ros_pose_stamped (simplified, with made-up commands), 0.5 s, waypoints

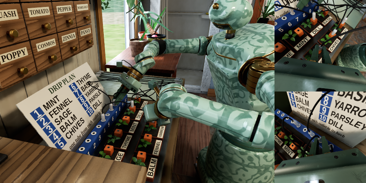R 688 112 61, 60 34 -73, 49 -87 -1, 12. L 539 251 61, 18 -68 -72, -97 -25 0, 12. Base. Camera 602 848 463, -1 -90 -44, -100 1 -1
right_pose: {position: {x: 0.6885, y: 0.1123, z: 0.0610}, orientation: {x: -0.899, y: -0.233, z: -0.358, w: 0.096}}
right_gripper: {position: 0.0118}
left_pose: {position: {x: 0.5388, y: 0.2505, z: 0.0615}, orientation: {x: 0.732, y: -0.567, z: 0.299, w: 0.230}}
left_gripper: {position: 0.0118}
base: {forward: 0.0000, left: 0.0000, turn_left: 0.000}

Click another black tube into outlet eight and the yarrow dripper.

right_pose: {position: {x: 0.6886, y: 0.1126, z: 0.0623}, orientation: {x: -0.902, y: -0.233, z: -0.351, w: 0.093}}
right_gripper: {position: 0.0000}
left_pose: {position: {x: 0.5387, y: 0.2504, z: 0.0618}, orientation: {x: 0.733, y: -0.568, z: 0.296, w: 0.228}}
left_gripper: {position: 0.0004}
base: {forward: -0.0001, left: 0.0001, turn_left: 0.000}
